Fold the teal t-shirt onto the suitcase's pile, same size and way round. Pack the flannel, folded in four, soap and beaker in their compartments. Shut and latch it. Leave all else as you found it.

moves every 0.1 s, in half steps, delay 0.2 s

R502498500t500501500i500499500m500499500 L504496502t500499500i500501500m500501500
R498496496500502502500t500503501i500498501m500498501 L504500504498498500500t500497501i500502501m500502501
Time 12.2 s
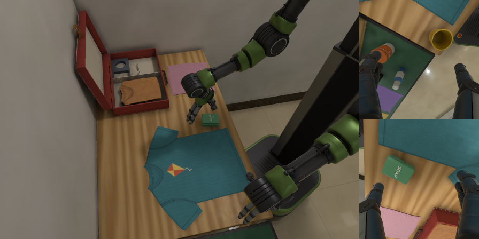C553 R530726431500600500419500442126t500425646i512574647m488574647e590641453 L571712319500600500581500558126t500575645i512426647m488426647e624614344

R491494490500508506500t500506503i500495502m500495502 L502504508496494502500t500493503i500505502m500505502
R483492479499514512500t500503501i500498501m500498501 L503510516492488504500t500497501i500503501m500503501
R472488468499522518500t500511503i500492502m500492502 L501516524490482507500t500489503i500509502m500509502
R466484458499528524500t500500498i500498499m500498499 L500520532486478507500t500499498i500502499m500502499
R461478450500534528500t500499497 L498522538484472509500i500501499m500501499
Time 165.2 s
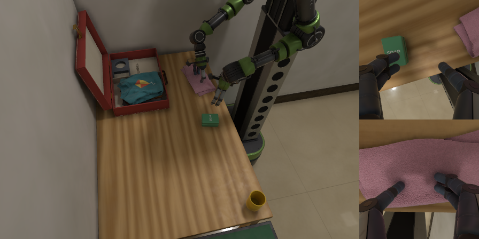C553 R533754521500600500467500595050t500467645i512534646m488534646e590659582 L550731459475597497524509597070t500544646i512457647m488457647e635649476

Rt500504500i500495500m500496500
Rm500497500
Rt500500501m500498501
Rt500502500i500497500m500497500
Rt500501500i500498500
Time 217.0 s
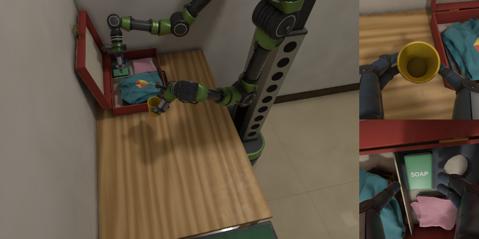C553 R420736524496600491479508598066t500457645i512540646m488540646e504691557 L476717436436577503504500600055t500535645i512463646m488464646e579714452

R502498500
hold
R504498500500500502500t500501500i500499500m500499500
R512492501500500506500 L502498502
R524484503501500510500i500500499 L500498502
R542472506501500516500t500505500i500497500m500496500 L498496506500502502500
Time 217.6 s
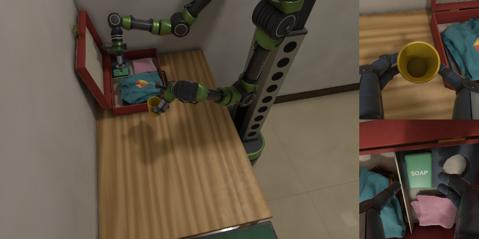C553 R420735524495600491479507598066t500458645i512541647m488541647e505692557 L476717436436577503504500600055t500535645i512463646m488464646e579714452

R559464509501502522500t500503500i500497500m500497500 L495496512
R575460510502502530500t500503500 L491496523
R585460511500502534500t500508499i500493499m500494499 L488496531500502500500
R593468513500502534500t500501500i500499500m500499500 L484496539500504500500
R597476515500502532500t500506500i500495500m500495500 L481496545500506500500
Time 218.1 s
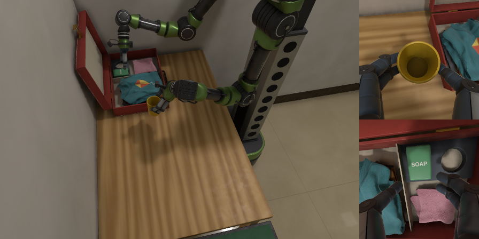C553 R429730525481598492479504598059t500462645i512538647m488538647e520703558 L475717438436577503505500600055t500535645i512463646m488464646e579714452

R601484514500502528500t500501500 L475498559500508502500
R605490514497500526500t500504500i500497500 L472498576500508502500
R607492514497500522500i500497500m500497500 L467498592500510502500
R607496516495500520500t500503500 L464496604500510500500
R603496516495500518500t500507499i500494499m500494499 L462498608502510500500
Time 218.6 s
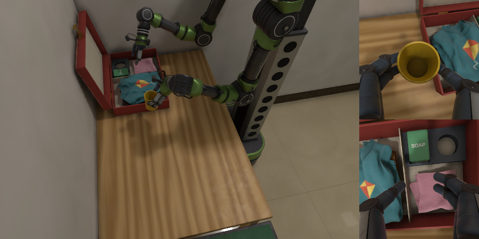C553 R445726528463593492480500598049t500467645i512533646m488533647e539711561 L471716447436577505508500600055t500535645i512463646m488464646e577714452

R597498515497500518500t500504500i500495500m500495500 L460498608502510500500
R589500513m500495500 L462498606502512500500
R581504511498500508500t500501500i500499500m500499500 L462498604500512502500
R575508512498500504500t500507499i500496499m500495499 L464500602500512502500
R571510510498500504500t500504500i500496500m500495500 L464500600500510502500
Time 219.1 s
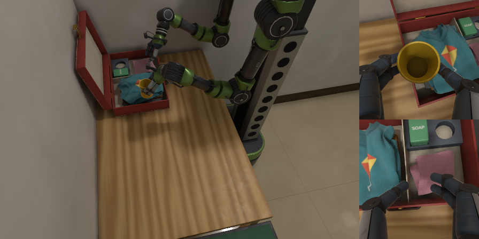C553 R465726531451587490480500598037t500473645i512527646m488527646e567715565 L463716469437577510515500599055t500535645i512463646m488464646e571713455

R567514510 L466500600500510500500
R565514510500500504500t500502501i500497501m500497501 L466498600500512500500
R561516511i500496501m500497501 L466500600500512500500
R559516509t500502500i500498500m500498500 L464500600502512500500
R555516509498500502500t500507498i500494498m500493498 L464502600502510500500
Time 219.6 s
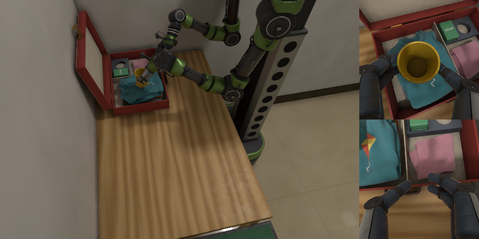C553 R478728533449585489480500598028t500478645i512523646m488522647e583713567 L455717488437577514522500597055t500535645i512463646m488464646e563711458

R554518507t500501500i500499500m500498500 L464500600502510502500
R552518507t500504499i500497499m500496499 L463500598500508502500
R550518507t500500501i500499501m500499501 L463502598500508502500
R548518507t500499500i500501500m500500501 L463502598500508500500
R544518505t500503499i500498499m500497499 L463502598500508500500
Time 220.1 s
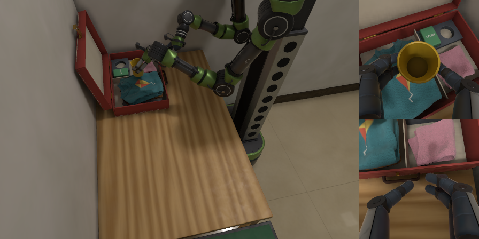C553 R488731534448585489480501598019t500482645i512519646m488517646e596710568 L448717507438576518528500596055t500535645i512463646m488464646e554708464

R540518506t500502501i500498501m500498500 L465502592500508500500
R536516504t500503501i500497501m500497500 L469502586500508500500
R530514504i500497501 L474500572
R522510503t500502499i500498499 L481500555502506502500
R516508501t500501500i500498500 L488498535
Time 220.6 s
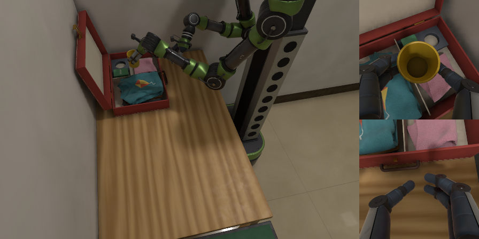C553 R495735535448585489480501598015t500484645i512517647m488515646e604706569 L441718523439577521533500594055t500535645i512463646m488464646e547704470

L495500516
Rt500499501
Ri500499500 L502498500500500500500
hold
hold
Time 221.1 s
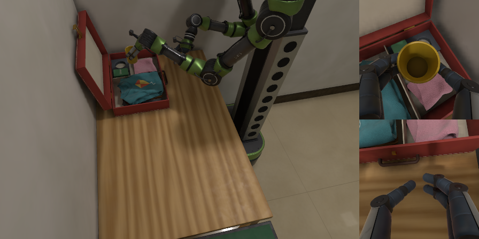C553 R498736536448585489480501598012t500485646i512514647m488514647e607705570 L439718531440576523535500594055t500535645i512463646m488464646e543702473

L494498504
L485498511
L473500520
L463504526
L456508531
L452510533500502500500
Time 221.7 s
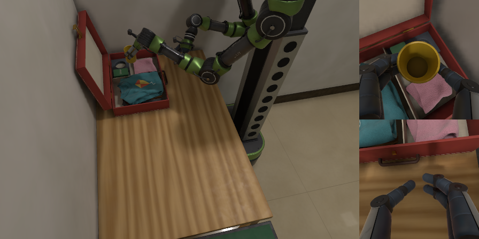C553 R498736536448585489480501598012t500485646i512514647m488514647e607705570 L435718533440576523535500594055t500535645i512463646m488464646e540699475

L450514533
L454518531
L456522529
L459524524
L463524522500502502500
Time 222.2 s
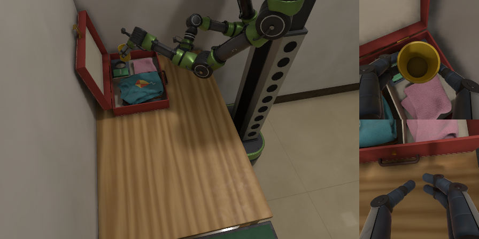C553 R498736536448585489480501598012t500485646i512514647m488514647e607705570 L426721539440577523536500593055t500535645i512463646m488464646e534694478

L467528520
L471532518
L475536515
L479542511
L484544509
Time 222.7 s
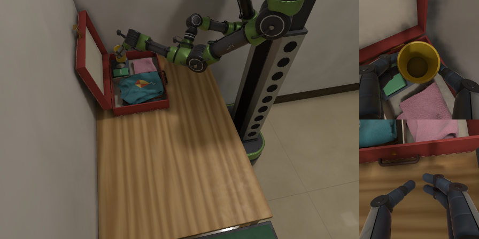C553 R498736536448585489480501598012t500485646i512514647m488514647e608705570 L419728544440576524537500593055t500535645i512463646m488464646e526686482

L488540505
L492532502
L496520500
hold
hold
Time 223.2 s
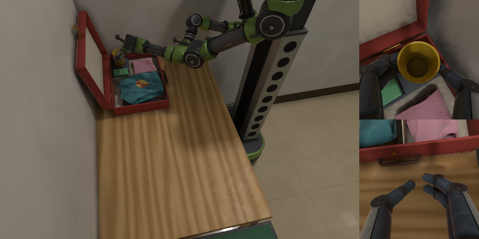C553 R498736536448585489480501598012t500485646i512514647m488514647e608705570 L416735545440576524537500593055t500535645i512463646m488464646e523683483

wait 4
L504498498
hold
hold
hold
L502500498
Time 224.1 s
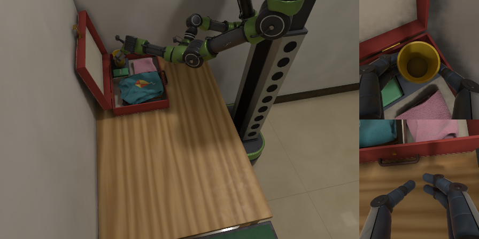C553 R498736536448585489480501598012t500485646i512514647m488514647e608705570 L416736545440576524537500593055t500535645i512463646m488464646e523682483

L502504500
L500508500
L502510500
L502512498
L502512498
L502514498
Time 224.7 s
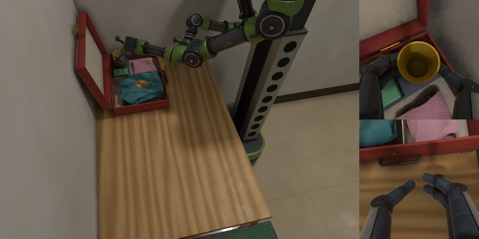C553 R498736536448585489480501598012t500485646i512514647m488514647e608705570 L416737545440576524537500593055t500535645i512463646m488464646e522682483

L502512498
L502514500
L502512500
L502512500
L504510498
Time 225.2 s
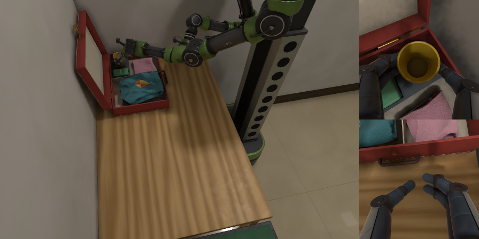C553 R498736536448585489480501598012t500485646i512514647m488514647e608705570 L415741545440576524537500593055t500535645i512463646m488464646e521681484

L502508498
L502506498
hold
hold
hold
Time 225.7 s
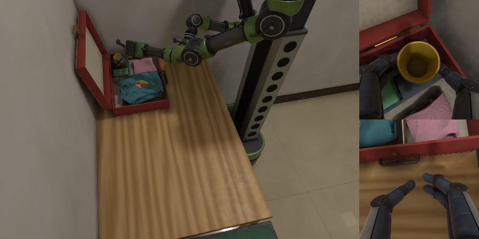C553 R498736536448585489480501598012t500485646i512514647m488514647e608705570 L415743545440576524537500593055t500535645i512463646m488464646e521680484

hold
Lt500493499i500507499m500506499
Lt500501500i500501500m500500501
Lt500502500i500498500m500498500
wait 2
L502496500t500502500i500498500m500498500
Lt500506500i500496500m500496500
hold
Li500499500
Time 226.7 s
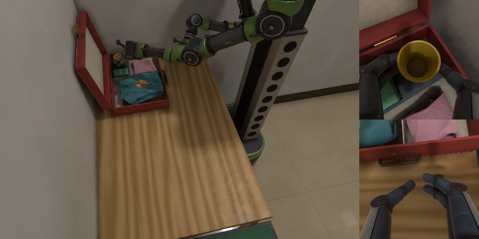C553 R498736536448585489480501598012t500485646i512514647m488514647e608705570 L415743545440576524537500593060t500538645i512460646m488461646e521680484

hold
L502496498t500502500i500498500m500497500
Li500498500
L506488498
L514476497
L524458493t500502500i500499500
L535438488
